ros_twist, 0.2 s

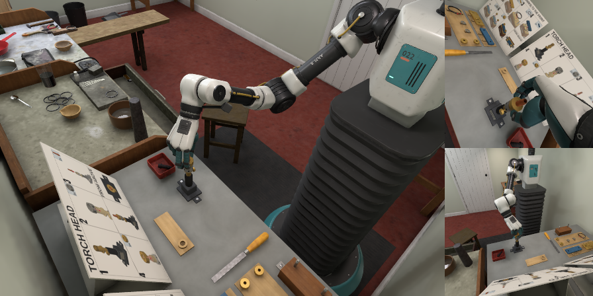R 563 -305 161, -1 0 -100, 84 53 -1, 27, tips 15 26 124, 24 68 125, 6 68 125, -10 41 58, -21 40 52. Base. Camera 888 203 828, -47 -52 -71, -78 63 6

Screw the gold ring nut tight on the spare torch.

twist: {linear: {x: 0.000, y: 0.002, z: 0.000}, angular: {x: 0.00, y: 0.00, z: -1.98}}
gripper: {position: 0.012}
thumb: {thumb_x: 0.000, thumb_y: 0.000, thumb_z: 0.000}
index: {index_x: 0.000, index_y: 0.000, index_z: 0.000}
middle: {middle_x: 0.000, middle_y: 0.000, middle_z: 0.000}
ring: {ring_x: -0.002, ring_y: 0.005, ring_z: -0.005}
little: {little_x: 0.000, little_y: 0.000, little_z: 0.000}
cmd_vel: {linear: {x: 0.000, y: 0.000}, angular: {z: 0.00}}
